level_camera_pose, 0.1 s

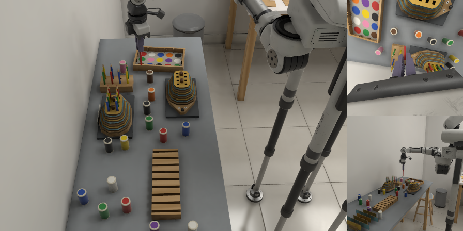R -128 807 1135, -1 100 1, 44 1 -90, 6. Base. Camera 1032, 0 72 69, 100 0 0
R468702534499600501544501410006 B500500500

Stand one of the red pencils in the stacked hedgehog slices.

R478703529500600500559500419007
